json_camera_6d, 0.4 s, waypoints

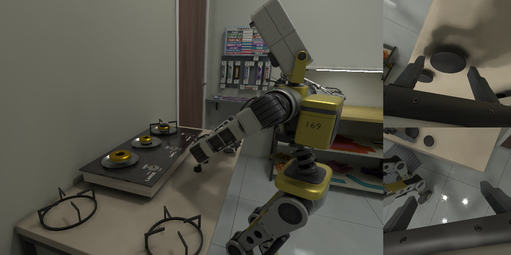R 470 -135 1308, -47 87 17, -23 -31 92, 110. L 209 118 1202, -1 69 72, -100 -3 1, 75. Base. Camera 517, 2 -95 -32
{"right": {"position": [0.470, -0.135, 1.308], "rotation": [-0.851, -0.391, -0.350, -0.234, -0.313, 0.920], "gripper": 0.110}, "left": {"position": [0.209, 0.118, 1.202], "rotation": [-0.028, 0.723, -0.691, -1.000, -0.026, 0.013], "gripper": 0.075}, "base": [0.000, 0.000, 0.000]}

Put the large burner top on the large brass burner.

{"right": {"position": [0.470, -0.135, 1.308], "rotation": [-0.851, -0.391, -0.350, -0.234, -0.313, 0.920], "gripper": 0.110}, "left": {"position": [0.210, 0.119, 1.202], "rotation": [-0.030, 0.731, -0.682, -0.999, -0.029, 0.012], "gripper": 0.051}, "base": [0.000, 0.000, 0.000]}
